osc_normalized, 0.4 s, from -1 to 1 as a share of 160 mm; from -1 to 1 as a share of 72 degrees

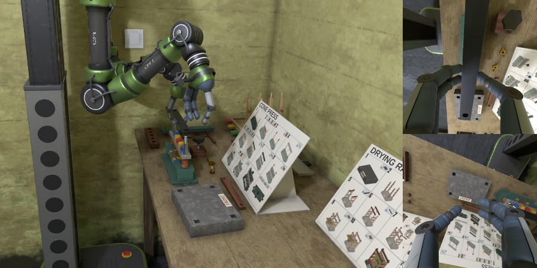R 338 -405 333, 0 0 -100, -43 90 0, 29, tips 0 -24 146, 12 23 146, -12 23 146. L 353 -70 210, -2 0 -100, 100 0 -2, 22, tips 0 19 144, 12 -20 146, -12 -20 146. Base. Camera 55 -1466 700, 25 90 -36, 97 -25 5

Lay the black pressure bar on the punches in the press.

[0.000, 0.000, 0.000, 0.000, 0.000, 0.000, 0.53, 0.000, 0.000, 0.000, 0.000, 0.000, 0.000, 0.000, 0.000, 0.000, -0.004, 0.006, -0.054, 0.000, 0.000, 0.000, 0.88, 0.000, 0.000, 0.000, 0.000, 0.000, 0.000, 0.000, 0.000, 0.000, 0.000, 0.000, 0.000]
